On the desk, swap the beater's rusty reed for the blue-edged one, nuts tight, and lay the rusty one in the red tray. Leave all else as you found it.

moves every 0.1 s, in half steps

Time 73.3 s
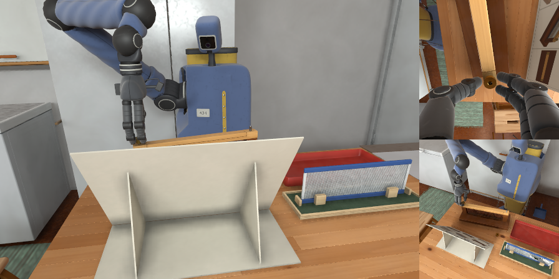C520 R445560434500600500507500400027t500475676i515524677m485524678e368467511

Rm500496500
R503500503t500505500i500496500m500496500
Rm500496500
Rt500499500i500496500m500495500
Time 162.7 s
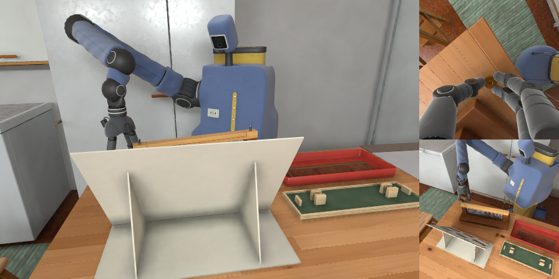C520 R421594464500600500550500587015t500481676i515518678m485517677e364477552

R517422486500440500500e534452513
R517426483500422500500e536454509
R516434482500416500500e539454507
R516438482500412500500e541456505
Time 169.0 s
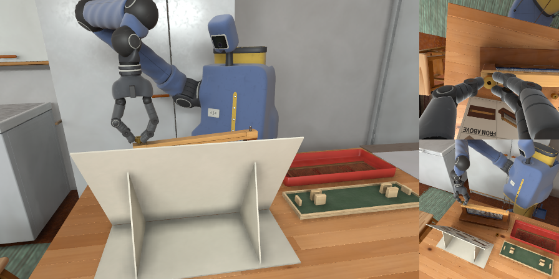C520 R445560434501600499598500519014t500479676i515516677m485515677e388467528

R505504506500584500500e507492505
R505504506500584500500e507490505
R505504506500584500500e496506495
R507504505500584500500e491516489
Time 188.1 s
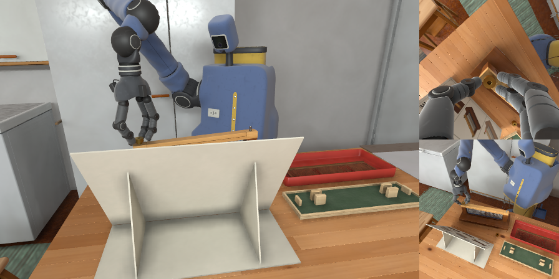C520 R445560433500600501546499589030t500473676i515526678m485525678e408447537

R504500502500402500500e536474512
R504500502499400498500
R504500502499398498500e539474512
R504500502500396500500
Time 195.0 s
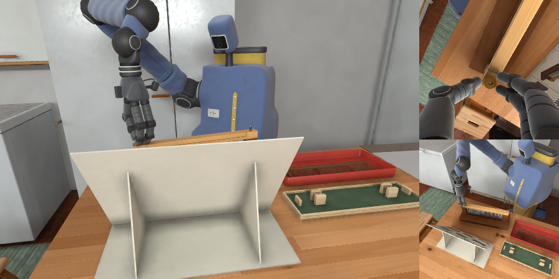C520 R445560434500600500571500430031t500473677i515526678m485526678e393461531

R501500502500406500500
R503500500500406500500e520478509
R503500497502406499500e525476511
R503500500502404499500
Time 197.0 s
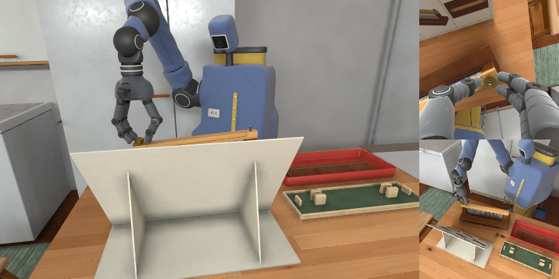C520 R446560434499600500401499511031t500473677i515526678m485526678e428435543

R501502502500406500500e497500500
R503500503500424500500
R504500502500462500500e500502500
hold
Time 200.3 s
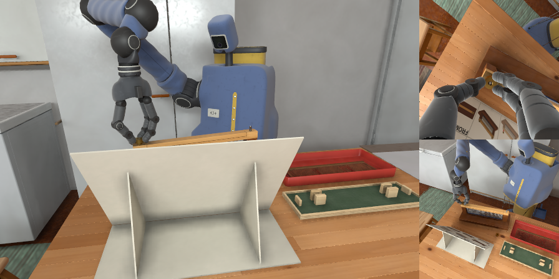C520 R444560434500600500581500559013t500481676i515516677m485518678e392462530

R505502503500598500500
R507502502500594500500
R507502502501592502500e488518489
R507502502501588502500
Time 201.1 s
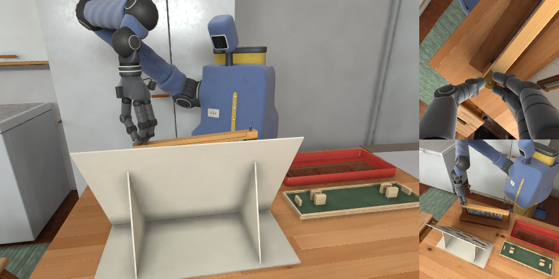C520 R445560435500600500572499430013t500481676i515516677m485518678e388467528

R503502500500586500500e500502497
R504500499500586503500e511488504
R503502500500588503500e506494501
R503502500498590501500
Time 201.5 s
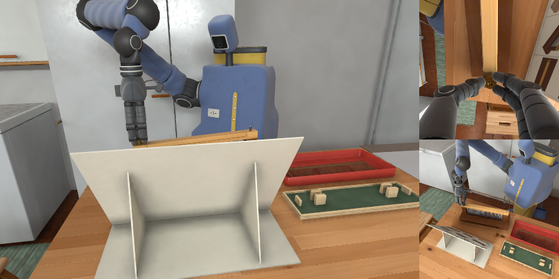C520 R445561435500600500513500401013t500481676i515516677m485518678e389467528

R503502500500568500500
R501502502500532500500i500485494
hold
hold
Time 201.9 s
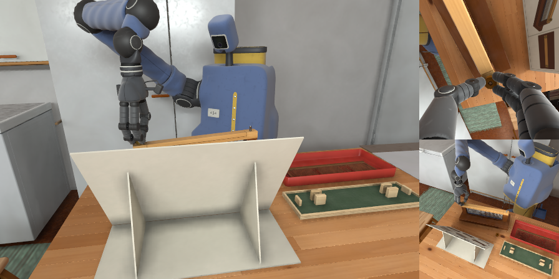C520 R445561435500600500482500402013t500481676i515516677m485518678e387469527

R500500500t500517493i500489496m500485495e511486507
Rt500505498i500497499m500496499e515480509
Rt500499500i500501500m500501500
Rt500498500i500502500m500502500
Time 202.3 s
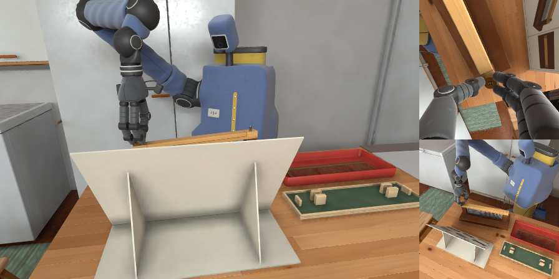C520 R445560434500600500482500402016t500480677i515517678m485519678e389467528

R501500502t500497500i500503500m500503500
Rt500496500i500505500m500504500
Rt500491500i500510500m500508500
Rt500493500i500511500
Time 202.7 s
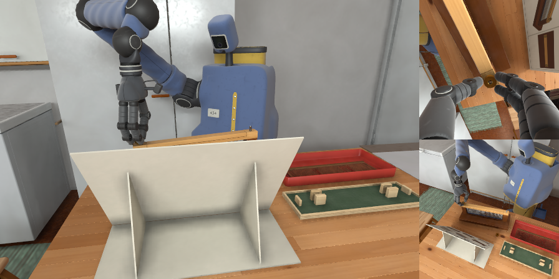C520 R445560434500600500481500402026t500474677i515522678m485524678e389466528

Rt500496500i500507500
Ri500502500
hold
hold
hold
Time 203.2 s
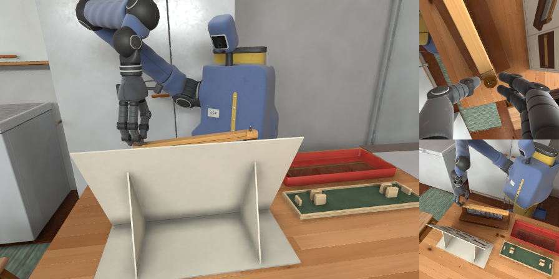C520 R445560434500600500482500402036t500470677i515529678m485528678e389466528

R504480502t500499500i500501500m500501500e520474512
R510456500500498500500e543446527
R534440498500484500500e570428528
R557442494500470500500t500499500e577436514
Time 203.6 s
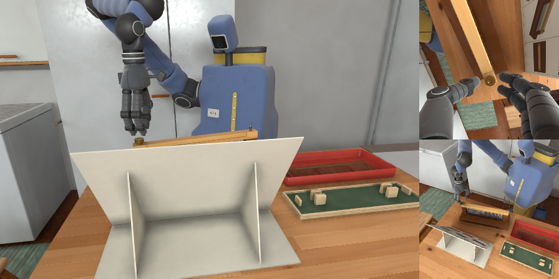C520 R450550434500600500490500400038t500469677i515529678m485529679e398456532

R580464491498456501500e569460492
R596492488500446500500e561478476
R604508487500438500500e561486470
R605512489499434498500e561488470
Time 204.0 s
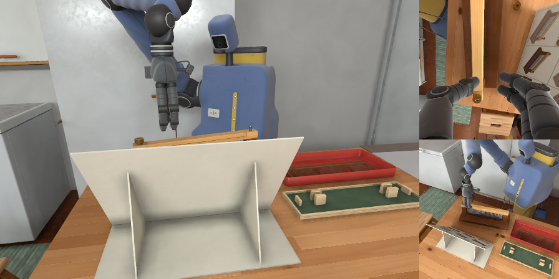C520 R471549431499600500533500406038t500469677i515530678m485529679e413449528

R606514490500430497500e553498464
R606516490500426497500e553502461
R605524489499424498500e562500465
R599532488499424498500e564498468
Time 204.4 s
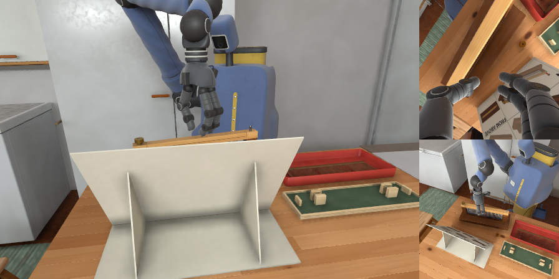C520 R494553429500600500579500439038t500469677i515530678m485529679e427448521

R596542491499424498500e561502468
R589552491499426498500e557508466
R583564491500426497500e556512464
R580568491500430497500
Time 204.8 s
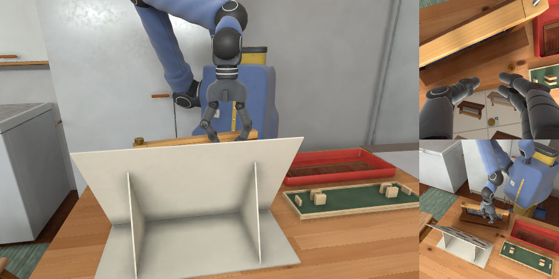C520 R511563427500600500599500485038t500469677i515530678m485529679e443449513

R579570492499434498500
R577572493499438498500
R573572494499448498500
R566570495499458498500e549524465
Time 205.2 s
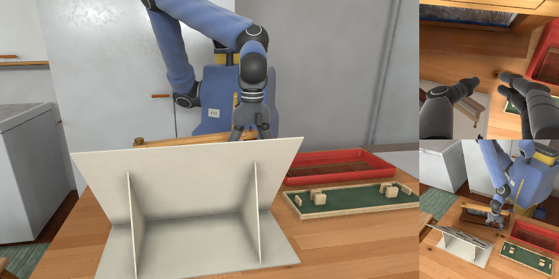C520 R530580425500600501594500535038t500469677i515530678m485529679e456454504

R546558496499474498500e534522472
R524544498499490498500e513520479
R510524500e500512490
R501508502499500498500
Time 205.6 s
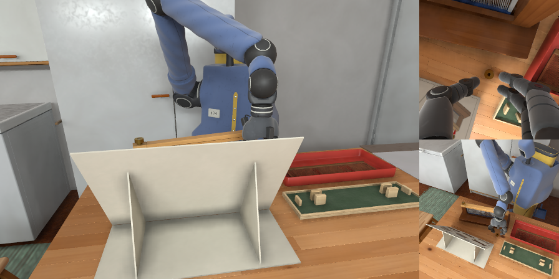C520 R535588424500600500590500543038t500469677i515530678m485529679e462458500

hold
hold
hold
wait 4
R498500501
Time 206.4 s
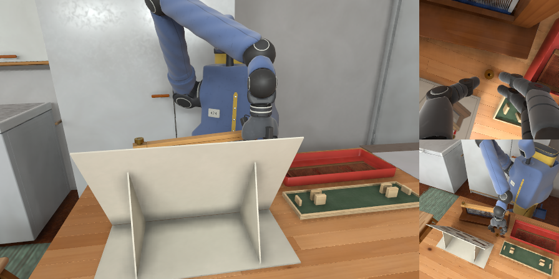C520 R534588424500600500590499543038t500469677i515530678m485529679e461458500

hold
hold
hold
R501520502t500502500i500499500m500499500
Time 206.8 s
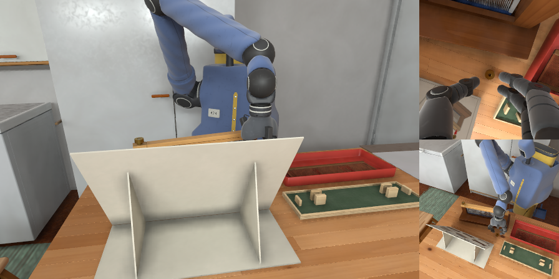C520 R534588424500600500590499543038t500469677i515530678m485529679e461458500

R500540503
R500550503
R501548502i500499500
R501540502498502501500e506516485
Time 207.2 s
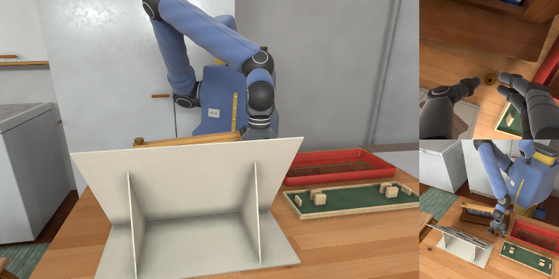C520 R534596424500600501590499543036t500471677i515529678m485529678e460463495

R501530502e507508489
R503516503e501506494
hold
hold
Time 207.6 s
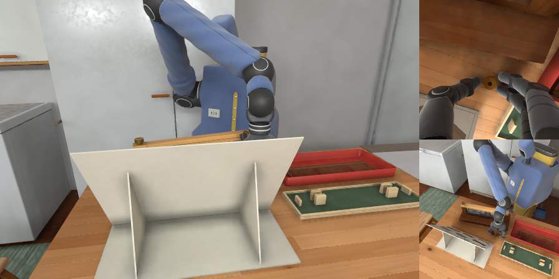C520 R534601424500600500591500543035t500471677i515528678m485528678e461464494

hold
hold
Rt500499500
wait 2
R503500500t500505500i500495500m500495500
R503496500
Rt500505500m500495500
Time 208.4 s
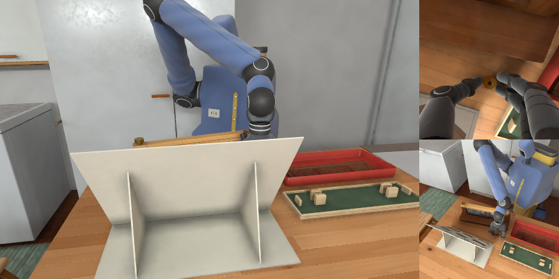C520 R534601424500600500591500543027t500475677i515524678m485524678e461464494

R503498500t500505500i500495500m500495500
Rt500505500i500495500m500495500
Rt500505500m500495500
Rt500505500i500495500m500495500
Rt500501500i500499500m500499500
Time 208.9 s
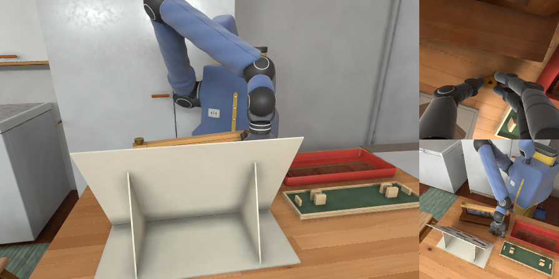C520 R534600424500600500591500542018t500479677i515520678m485519679e461464494

Rt500507497i500495498m500495498
Rt500513494i500491496m500491496
Rt500517493i500487495m500487495
hold
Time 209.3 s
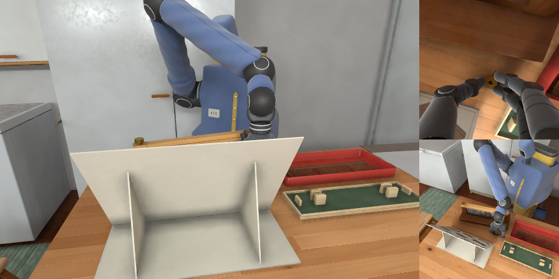C520 R534600424500600500591500542015t500481676i515519678m485518678e461464494

hold
hold
hold
R501486502
R501470502500496500500
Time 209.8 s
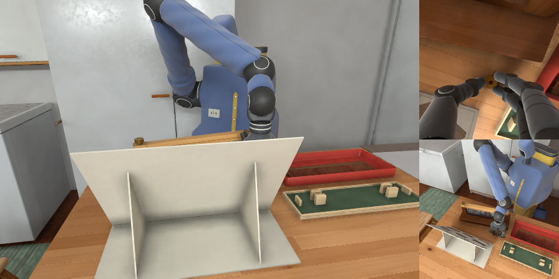C520 R534599424500600500591500542015t500482676i515519678m485518678e461464495

R501448504500478500500
R501432507500456500500e517450546
R502426512500430500500e526440559
R500432516500412500500e531442563
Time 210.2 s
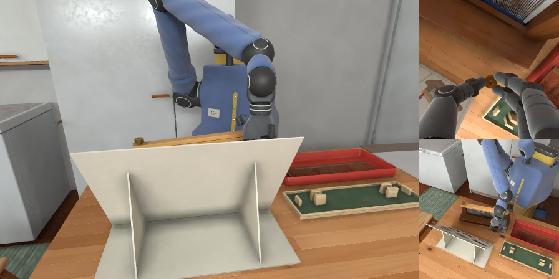C520 R534585425500600500571500570015t500482676i515519678m485518678e464453504

R498442517500404500500e532448561
R498446517502402499500e533452559
R500448518502402499500e533456559
R500450518500402500500e534460560
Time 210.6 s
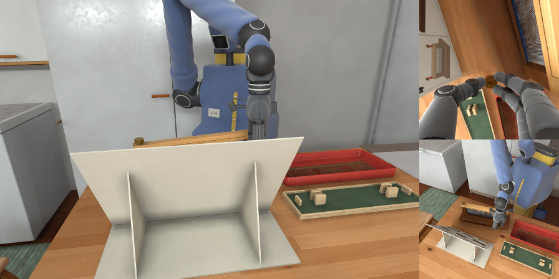C520 R534573429500600500504500600015t500482676i515519678m485518678e471442519

R500452518500404500500e534464557
R498454517502402499500e535468554
R500456518502402499500
R499456521500402500500
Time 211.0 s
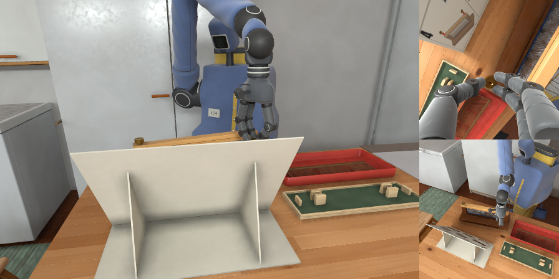C520 R533562433500600500435500576015t500482676i515519678m485518678e479434532

R499456524500402500500
R499458527500402500500
R497462531502402499500e534480557
R498466535502402499500
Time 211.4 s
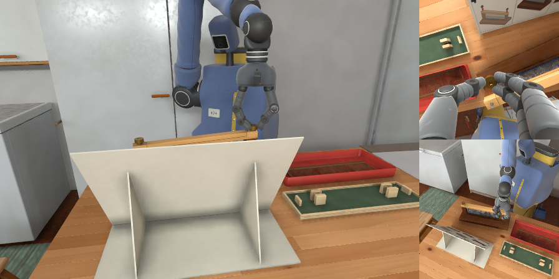C520 R532553439500600500400500509015t500482676i515519678m485518678e487429545

R498480541500410500500
R496494545501416502500
R497502549503418500500e488486533
R498502551502420499500e447484520
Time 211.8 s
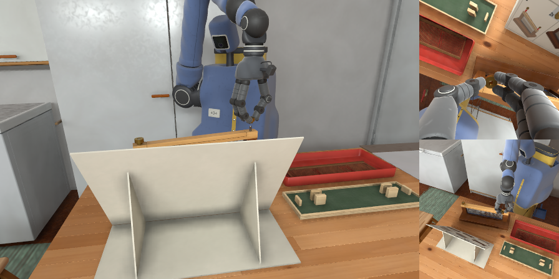C520 R532550449499600500416499445015t500482676i515519678m485518678e491425556

R495502553502422499500e436484519
R494506565501422502500e438486523
R497512562501434502500e443490516
R501522538500464500500e454500494
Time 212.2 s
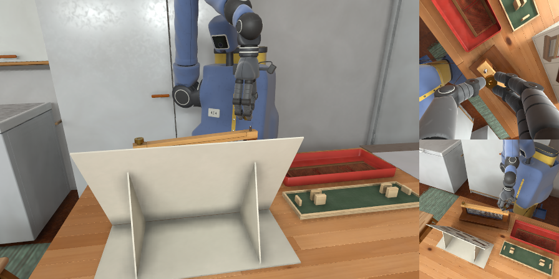C520 R530551462500600499459499409015t500482676i515519678m485518678e478422561

R501526514e465506477
R501518502
hold
hold
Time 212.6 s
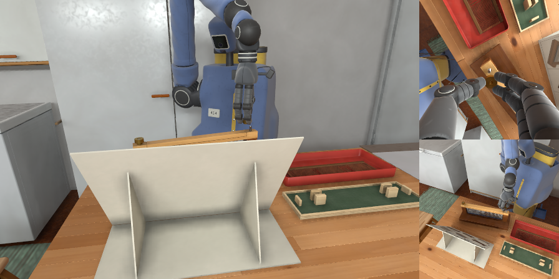C520 R530555463500600500463500407015t500482676i515519678m485518678e473423558

hold
hold
R503502500
hold
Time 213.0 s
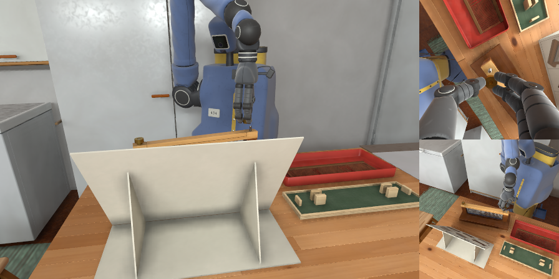C520 R530555463500600500463500407015t500482676i515519678m485518678e473423558

hold
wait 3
R504502502
hold
hold
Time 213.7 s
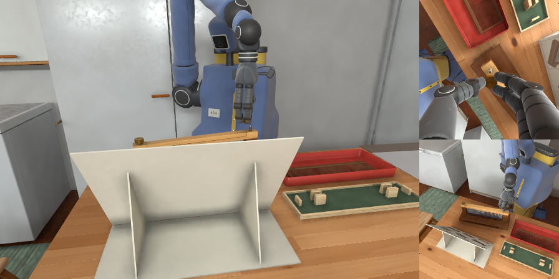C520 R530555463500600500463500407015t500482676i515519678m485518678e474423558

R513502500e495504488
R523504497501500502500e494508477
R522506495e492508475
R519506498t500514494i500486495m500488495e489506480
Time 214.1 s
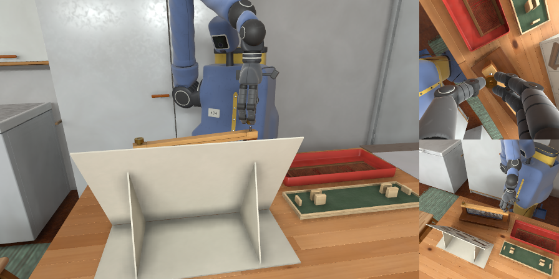C520 R533555463499600500463500407015t500482676i515519678m485518678e472424554

R510508500e486506483
R504512502e483506483
R503514503e480506482
R501512502e483506483
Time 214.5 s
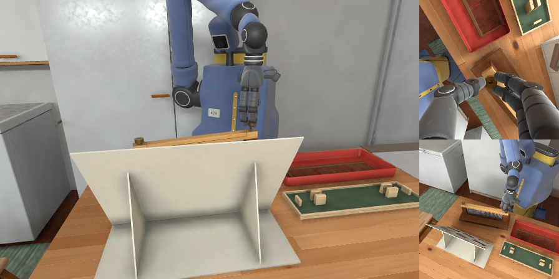C520 R534558462500600500463500407014t500482676i515519678m485517677e469426550

R503508500e491504492
R504506502e497502497
Re498500501
hold
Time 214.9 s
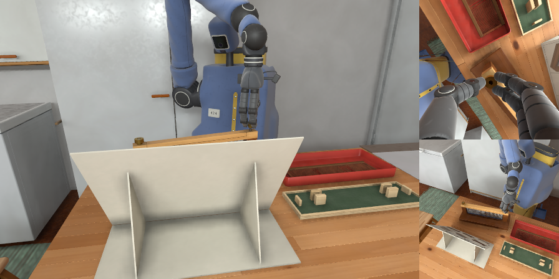C520 R534558462499600500463500407014t500482676i515519678m485517677e468426549

R504502502
R503508500
R503514500e486506483
R503512500e483506483
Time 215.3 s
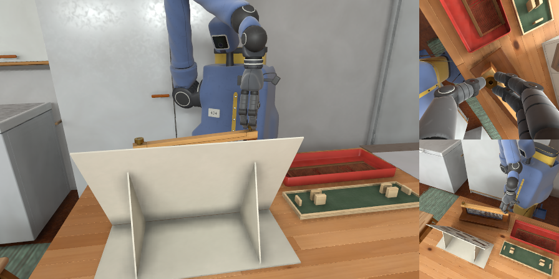C520 R534560462499600500463500407014t500481676i515519677m485517677e467427547

Re492502494
R506504501500500500500
hold
R506504501500506500500
